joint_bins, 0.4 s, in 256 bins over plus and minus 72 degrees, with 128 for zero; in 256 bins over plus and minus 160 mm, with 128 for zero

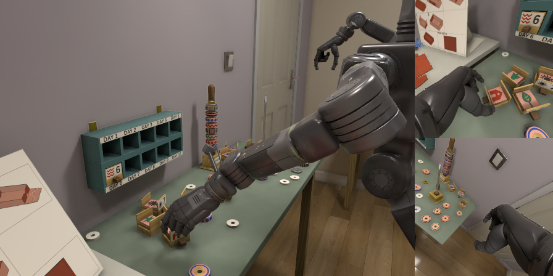R joints 108 75 -75 109 100 -80 7, 419 -321 405, 0 0 -100, 87 50 0, 35, tips 15 13 124, 15 81 126, 6 43 74, -10 40 66, -22 39 59. L joints 98 117 -133 114 12 -44 136, 250 615 62, 47 -5 -88, -12 -99 0, 44, tips 15 -6 125, 15 -87 125, 6 -43 74, -10 -40 66, -22 -39 60. Torso joints 306. Base. Camera -317 993 499, 73 -61 -29, -64 -77 -1

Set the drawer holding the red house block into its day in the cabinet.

128 128 128 128 128 128 128 93 128 128 128 128 128 128 128 128 128 128 128 128 128 128 128 128 130 127 128 126 130 128 118 128 128 128 128 128 128 128 128 128 128 128 128 128 128 128 128 128 128 128
